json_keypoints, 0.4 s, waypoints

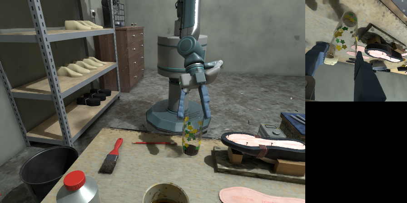R 645 -471 155, 60 -24 -76, 49 86 12, 71. Camera 976 -896 435, -76 50 -41, 55 83 -1
{"arm": {"points": [572.6, -443.1, 246.1, 622.1, -510.8, 148.9, 667.3, -432.1, 160.2]}}

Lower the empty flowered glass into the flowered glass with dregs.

{"arm": {"points": [571.9, -443.1, 244.8, 617.5, -517.2, 146.5, 670.3, -425.4, 159.7]}}
